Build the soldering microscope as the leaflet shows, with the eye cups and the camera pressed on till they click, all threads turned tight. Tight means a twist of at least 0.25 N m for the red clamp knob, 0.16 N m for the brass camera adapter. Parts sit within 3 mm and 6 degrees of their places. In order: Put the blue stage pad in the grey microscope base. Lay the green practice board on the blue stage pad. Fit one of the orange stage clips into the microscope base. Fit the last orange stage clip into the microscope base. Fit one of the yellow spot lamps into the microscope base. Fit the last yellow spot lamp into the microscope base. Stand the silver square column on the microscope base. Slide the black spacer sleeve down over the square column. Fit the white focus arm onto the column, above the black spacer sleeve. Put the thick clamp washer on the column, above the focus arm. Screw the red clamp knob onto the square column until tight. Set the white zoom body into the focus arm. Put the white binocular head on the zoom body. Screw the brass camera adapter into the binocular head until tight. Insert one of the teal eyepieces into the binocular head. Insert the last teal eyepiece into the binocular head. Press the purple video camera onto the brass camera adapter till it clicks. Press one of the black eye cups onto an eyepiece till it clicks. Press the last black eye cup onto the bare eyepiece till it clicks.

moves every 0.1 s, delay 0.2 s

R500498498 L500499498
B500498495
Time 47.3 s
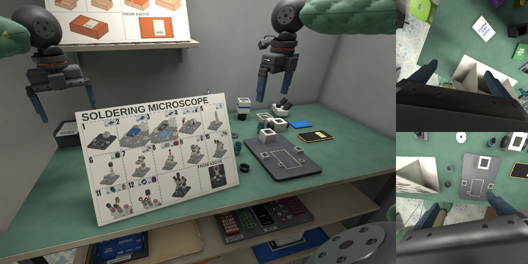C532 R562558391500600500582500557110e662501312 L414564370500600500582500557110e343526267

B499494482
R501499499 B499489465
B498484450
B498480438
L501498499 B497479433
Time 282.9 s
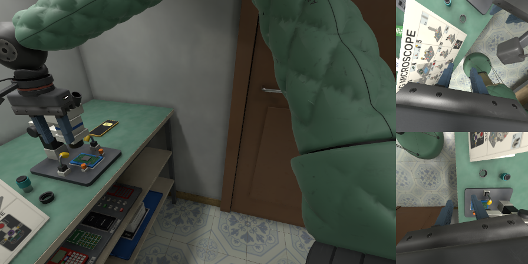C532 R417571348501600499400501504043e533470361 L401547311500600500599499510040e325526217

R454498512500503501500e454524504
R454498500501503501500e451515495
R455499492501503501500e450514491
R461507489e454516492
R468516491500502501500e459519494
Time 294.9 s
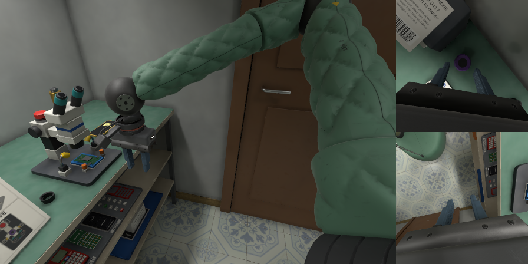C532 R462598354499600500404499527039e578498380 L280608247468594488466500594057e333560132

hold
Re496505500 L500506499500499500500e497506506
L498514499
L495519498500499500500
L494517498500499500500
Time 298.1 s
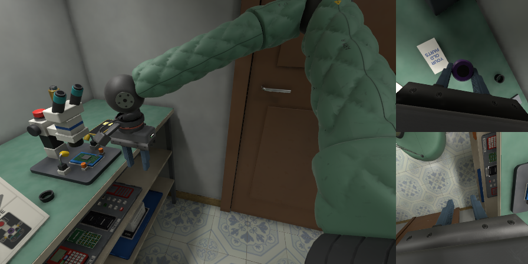C532 R462596354499600500404499527039e578498380 L299598266468595495454489588043e328557142

L539471546504498499500e487484548
L538470546503500500500
L537466548503502500500
L535466549502505500500
L533467548501508500500
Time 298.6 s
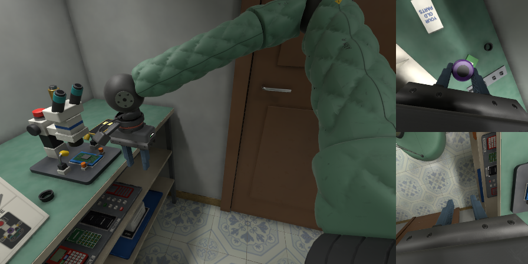C532 R462596354499600500404499527039e578497379 L318585288469595500451484586043e322549163

L534467548500510500500e497481556
L534468547499512500500e500479556
L535467549499515501500e503479558
L535469548498517501500e505482557
L537470548497519501500e508482558
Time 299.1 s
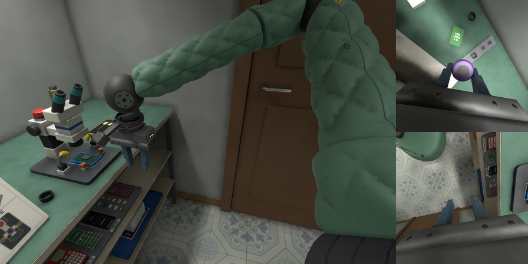C532 R462596353499600500404499527039e578497379 L337567316470595506467484593043e319539191

L538471548497520501500e511481558
L539472548497521502500e514482558
L541472548497522502500e516484557
L541474546497521502500e518485554
L541474546498521503500
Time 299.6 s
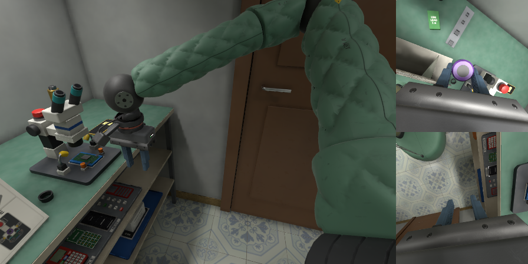C532 R462596353499600500404499527039e578497379 L357553342471595511503490599043e324528219

L542475546498521503500
L542477546498521503500
L543479546498521503500
L542483545498521504500
L540488542499520504500e529492545
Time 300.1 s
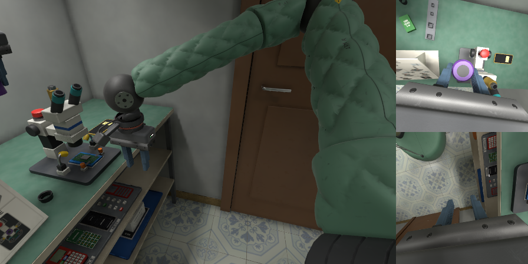C532 R462596353499600500404499527039e578497379 L378541367472595517540496591043e335519246

L533497535499518503500
L524505525500516503500
L513510514500512502500
L505510505500508501500
L500506500500504501500
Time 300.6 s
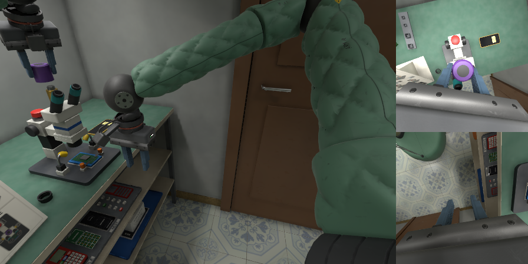C532 R461596352499600500404499527039e577497378 L395539385473593523568502573043e347515265

hold
L501498498
hold
hold
hold
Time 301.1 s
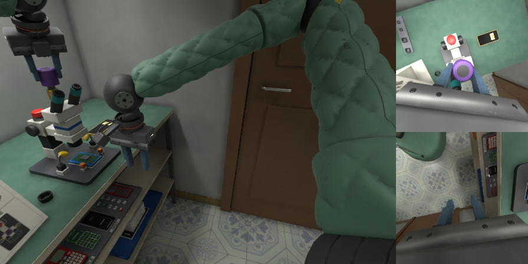C532 R462596353499600500404499527039e578497378 L396542387473593524572503569043e348517267

L498498498
L498499497
L498499496
hold
hold
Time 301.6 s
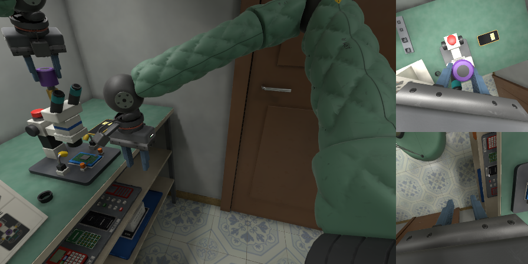C532 R462596353499600500404499527039e578497378 L396542386473593524572502570043e348517266

hold
L500499499500500499500
L499500500
L499502500501500499500
L499503500501500499500
L499503499
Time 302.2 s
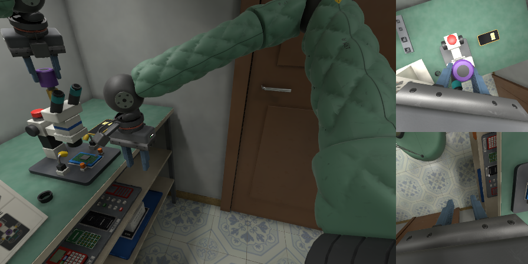C532 R462596353499600500404499527039e578497378 L395543386474593524572502570043e347518266

L500502498
L500503498
L500504499
L500503499
L500503498
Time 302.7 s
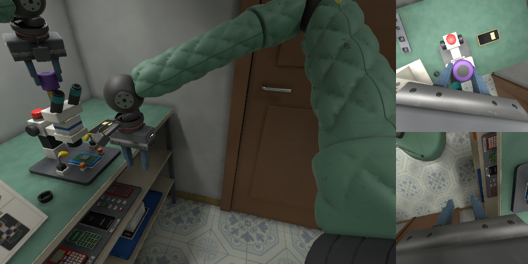C532 R462596353499600500404499527039e578497378 L395545387475593525572501570043e347519266

L499504498
hold
L499504499
hold
hold
L499506499
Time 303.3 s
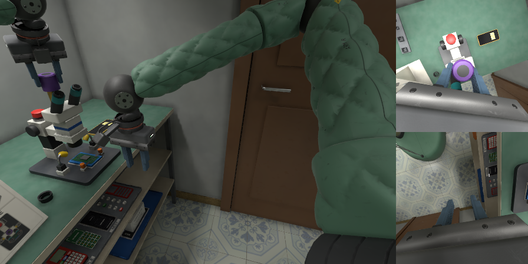C532 R461596353499600500404499527039e577497379 L395546387474593526572501570043e346520266

L499508499
L499509499
L499511499
L499512499
L498514499
hold
L498514500
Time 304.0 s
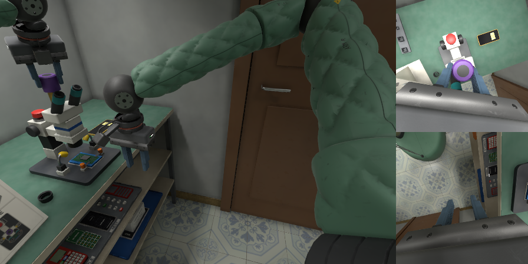C532 R461596353499600500404499527039e577497379 L395546387474593526572501570043e346520267

hold
hold
L498510500
L498506500
L498502500
L499499499499500499511
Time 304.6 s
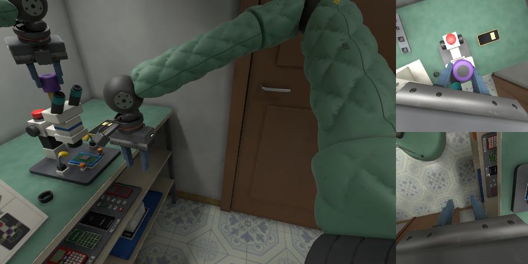C532 R461596353499600500404499527039e576497379 L395546387474593526572501570043e346520267

hold
L500499498
hold
L500496497
L502490496
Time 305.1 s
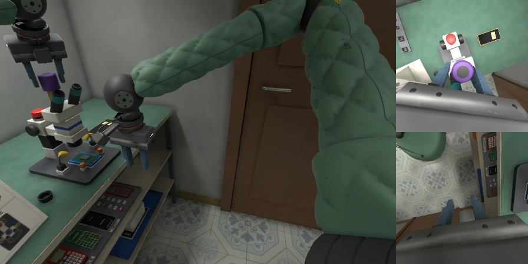C532 R461596353499600500404499527039e578497378 L395546387475594524572501570054e347520266

L504483494
L506477491
L507474487
L506479475500500499500
L504488463498500497500
